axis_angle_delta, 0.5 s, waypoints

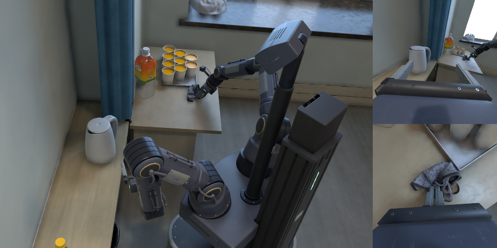R 641 -427 19, 49 14 -86, 27 -96 0, 3. L 321 267 239, 88 -48 -7, -48 -88 4, 110. Camera -473 954 1403, 48 -56 -67, -71 -70 9

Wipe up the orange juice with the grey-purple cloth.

right position: 0.6 -1.3 -0.2; rotation: 0.58 0.82 0.04 0.5; gripper: 0.0
left position: 0.0 0.0 0.0
